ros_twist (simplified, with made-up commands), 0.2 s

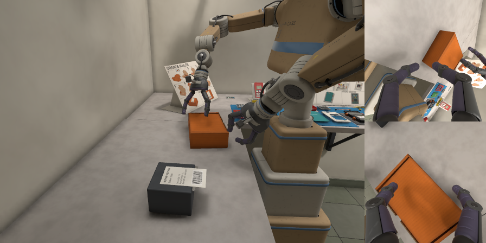R 426 0 117, 16 43 -89, 74 -65 -19, 113, tips 0 -65 146, 0 64 147. L 290 204 112, 35 -55 -76, 58 -51 64, 25, tips 0 22 145, 0 -20 146. Base. Camera 421 829 412, 7 -92 -38, -100 -7 -1

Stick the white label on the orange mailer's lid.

right_twist: {linear: {x: 0.002, y: -0.005, z: -0.001}, angular: {x: 0.00, y: 0.00, z: 0.00}}
right_gripper: {position: 0.112}
right_thumb: {thumb_x: 0.000, thumb_y: 0.000, thumb_z: 0.000}
right_index: {index_x: 0.000, index_y: 0.000, index_z: 0.000}
left_twist: {linear: {x: 0.061, y: 0.260, z: -0.008}, angular: {x: -0.58, y: -0.13, z: 0.33}}
left_gripper: {position: 0.023}
left_thumb: {thumb_x: 0.000, thumb_y: -0.011, thumb_z: -0.001}
left_index: {index_x: 0.000, index_y: 0.006, index_z: 0.002}
cmd_vel: {linear: {x: 0.000, y: 0.000}, angular: {z: 0.00}}
